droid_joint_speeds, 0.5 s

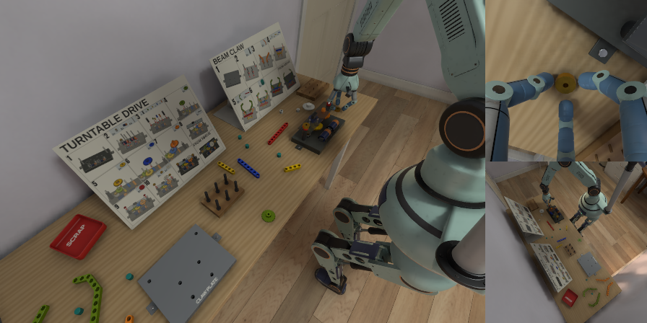R joints 38 34 110 14 28 -51, 336 -291 749, 0 0 -100, 100 1 0, 32, tips 0 -24 146, 21 12 146, -21 12 146. Torso joints 193. Base. Camera 95 562 1355, 46 -46 -76, -76 -65 -6

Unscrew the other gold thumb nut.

[-0.11, -0.49, 0.14, -0.12, 0.33, 1.14, 0.77, 0.000, 0.000, 0.000, 0.000, 0.000, 0.000, -0.001, 0.002, 0.000, 0.000, 0.000, 0.000, 0.000]
